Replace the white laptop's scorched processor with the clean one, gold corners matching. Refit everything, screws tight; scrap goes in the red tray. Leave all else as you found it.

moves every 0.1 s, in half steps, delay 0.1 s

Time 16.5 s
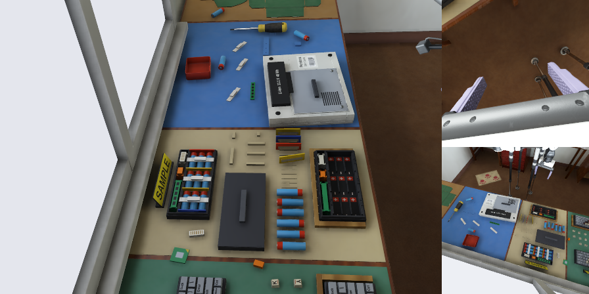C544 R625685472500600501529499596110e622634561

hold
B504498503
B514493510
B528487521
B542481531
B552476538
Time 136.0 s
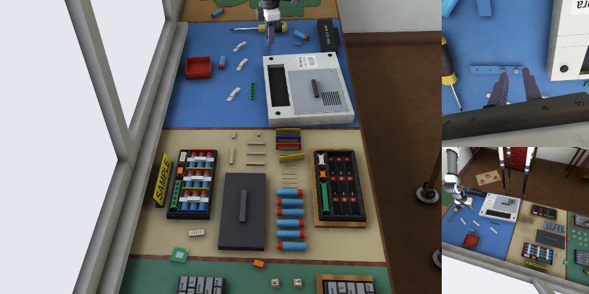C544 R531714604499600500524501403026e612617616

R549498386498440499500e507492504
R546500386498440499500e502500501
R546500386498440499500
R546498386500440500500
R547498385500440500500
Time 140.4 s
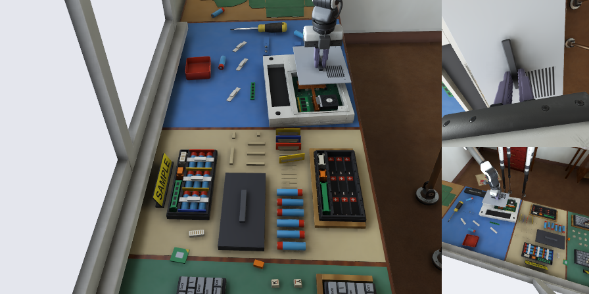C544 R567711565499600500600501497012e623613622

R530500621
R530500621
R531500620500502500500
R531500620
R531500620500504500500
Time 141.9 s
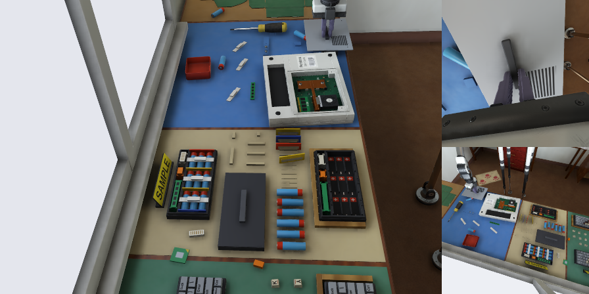C544 R581722620500600500600500492012e657619636

R500500500
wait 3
R500500500500500500510
R500500500500500500507
hold
hold
R500496500
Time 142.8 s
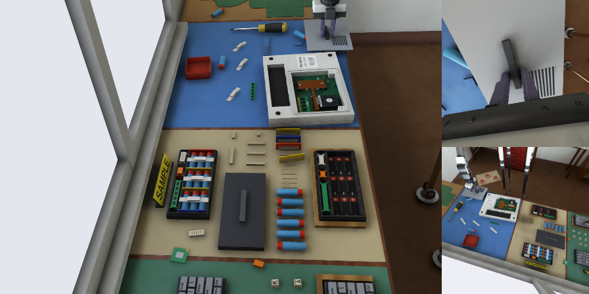C544 R581722620500600500600500492022e657619636

R500488500
R500482500
hold
hold
R500500500
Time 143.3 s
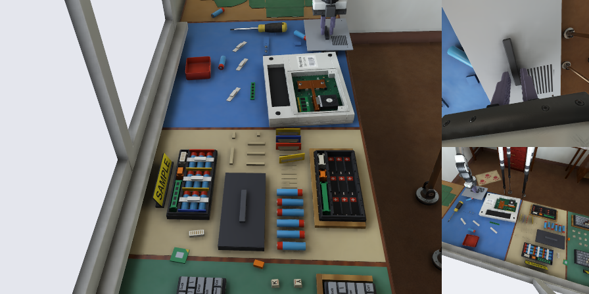C544 R581719620500600500600500492019e658617635

hold
R500498497500500500540
R499484483500512500540
R493466462500528500540
R488466426500544500540
R483480395500554500529e464502495
R481494375499558502500e447516494
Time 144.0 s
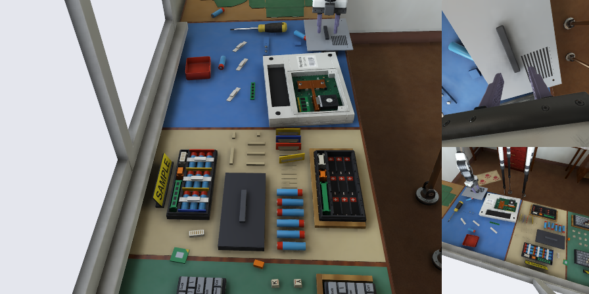C544 R580714610500600500596500471059e653613634

R479498371499558502500e434510488
R481500370500558500500e420494479
R481500370500560500500
R481500370500560500500
R481500370499560502500
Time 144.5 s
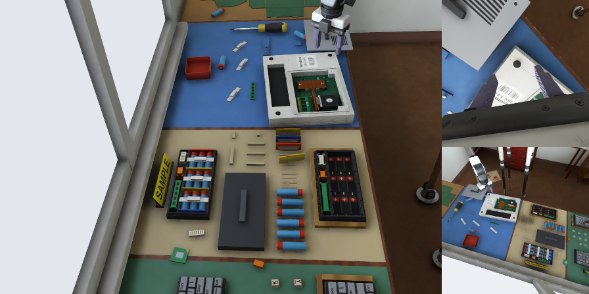C544 R575714578500600501570500429066e633614628

R482500368497560500500
R481500370497560500500
R481500370498560499500
R481500370500560500500
R483504379500554500500
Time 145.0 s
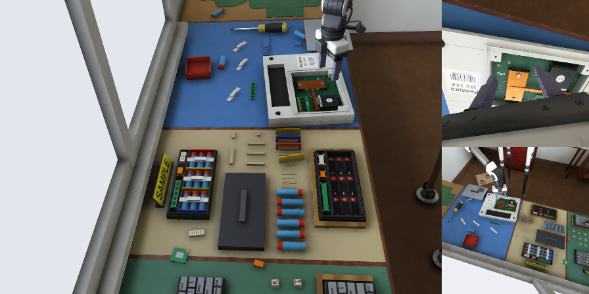C544 R570714546500600500527500404066e609617612

R485510395499546502500
R491520431499532502500
R496528468
R498522493500504500500
hold
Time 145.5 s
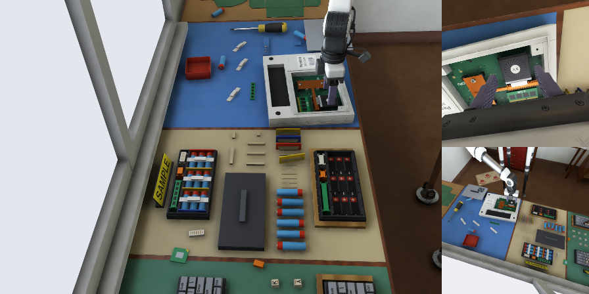C544 R567718527500600500498500400066e598621602

hold
hold
R500508503
R500516503
R502522501
R500518500
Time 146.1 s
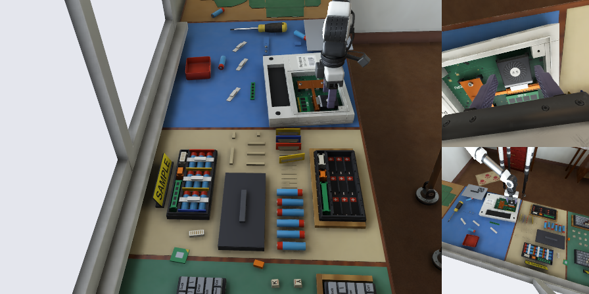C544 R567720528500600500498500400066e597622602

R500512500
hold
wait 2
R500500500500500500460
R500500500500500500460
R500500500500500500460
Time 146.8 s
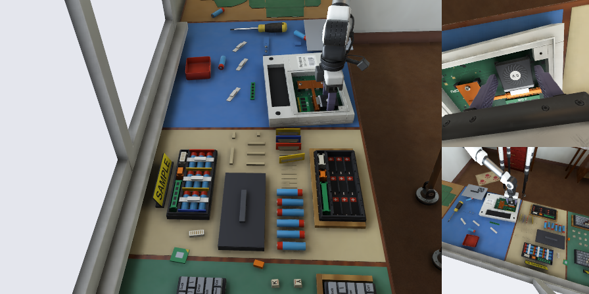C544 R567722528500600500498500400065e597623601

hold
R502500501500500500460
R502500501500500500490
R502498501500500500490
R502496501500500500490
R502492501
R502490501
R500488500
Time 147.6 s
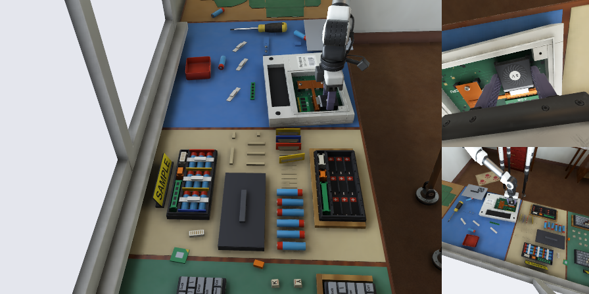C544 R567722528500600500498500400054e597623602

hold
hold
R500500500
hold
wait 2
R500492500
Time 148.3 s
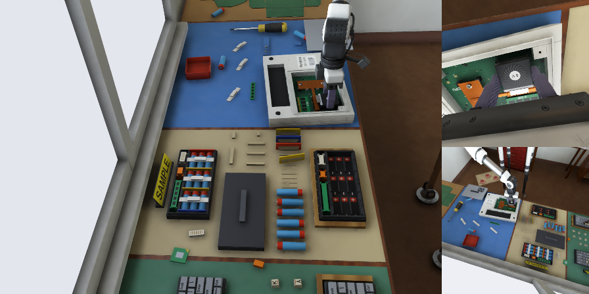C544 R567721528500600500498500400054e597623602

R500480503
R499466510
R496456526
R489464562
R484476598
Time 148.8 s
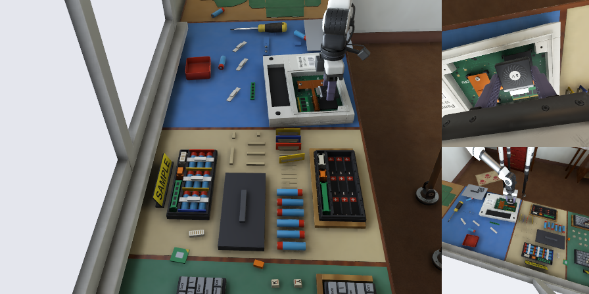C544 R566713533500600500499500400054e602617606

R482490622
R481496629
R481500629
R481502629
R482506622
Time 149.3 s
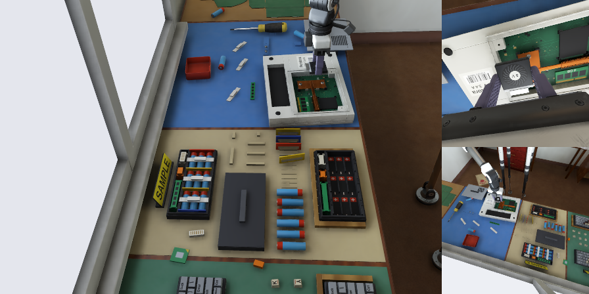C544 R562712564500600500499500400054e620616621

R485514609
R489526570
R495536530
R499532504
R500520500
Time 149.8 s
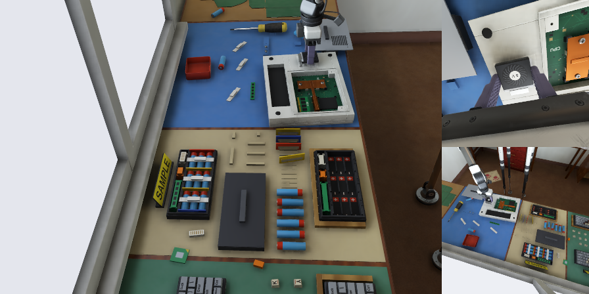C544 R560718579500600500498500400054e625620625

R500508500
hold
hold
R501502498500500500510
R501502498500500500507
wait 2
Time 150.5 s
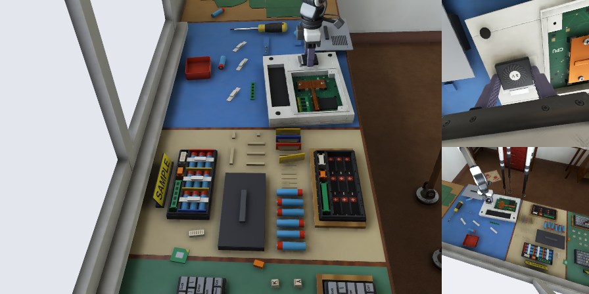C544 R560719579500600500498500400061e625620625

hold
hold
R500494500
R500482500
R500480500
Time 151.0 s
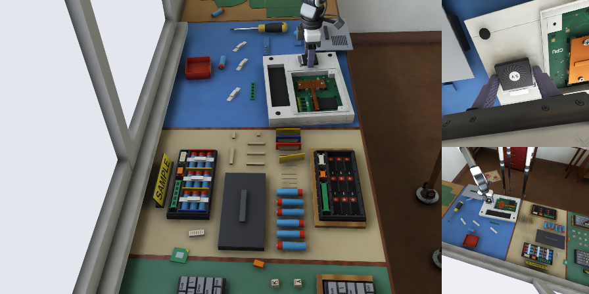C544 R560719579500600500498500400061e625620625

R500488500
hold
hold
hold
hold
R503490484500528500460
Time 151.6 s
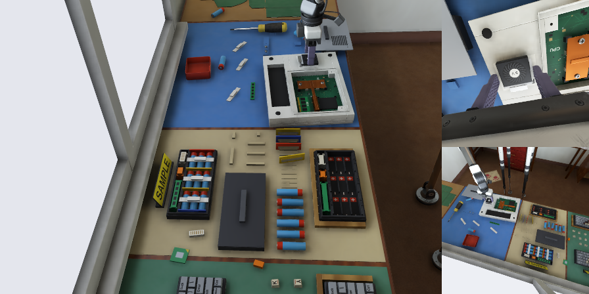C544 R560716579500600500498500400061e626619625

R506482468500556500460
R509482453500580500460
R512492450498588499500
R512498450498592499460
R512500450500594500472
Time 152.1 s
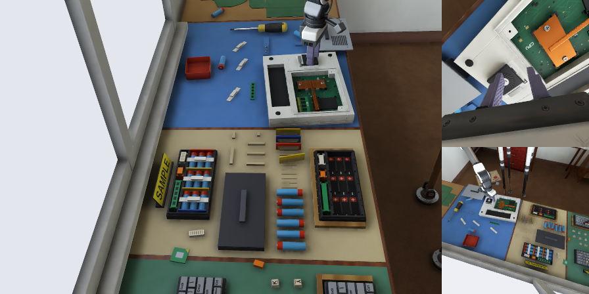C544 R562714569500600500439500420027e622614622

R512500447500594500500
R512500447499594502500e476496482
R512502450497594500500e483522496
R512504450498594499500e478522492
R512510452498586499500e475516486
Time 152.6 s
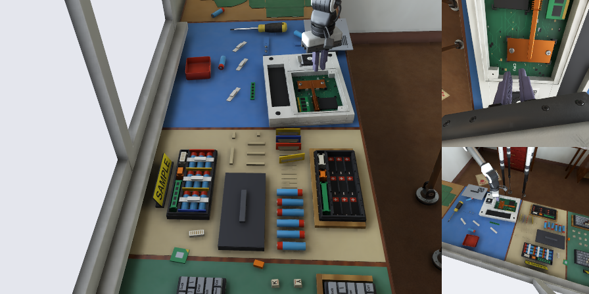C544 R565714556500600500401500489013e616615618

R511516457500574500500
R507524474500546500500
R502526489
R500518497
hold
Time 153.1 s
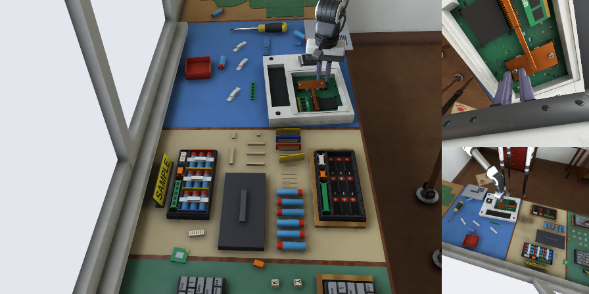C544 R566719550500600500403500523013e611618615

R500500500
hold
hold
R500506500500508500500
R500510500500514500500
R500514500500512500500
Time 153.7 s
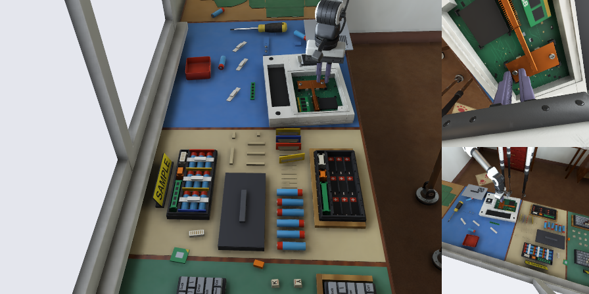C544 R566720550500600500404500527013e611618615

R500512500
hold
R500502500
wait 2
R500500500500500500487
R500498500500492500500
R500498500500450500500
